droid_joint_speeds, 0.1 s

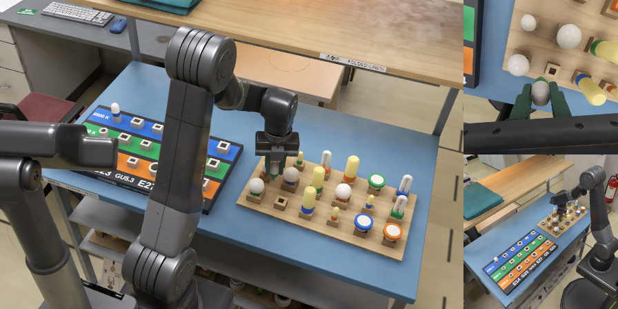R joints 6 34 95 0 51 -26, 500 -114 1005, 0 0 -100, 34 -94 0, 25. Torso joints 527. Base. Camera -411 -335 1997, 66 25 -71, 36 -93 1

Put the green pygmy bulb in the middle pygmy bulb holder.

[-0.61, -0.07, 0.02, -0.04, 0.05, -0.82, 1.00, 0.000, 0.000, 0.000, 0.00]
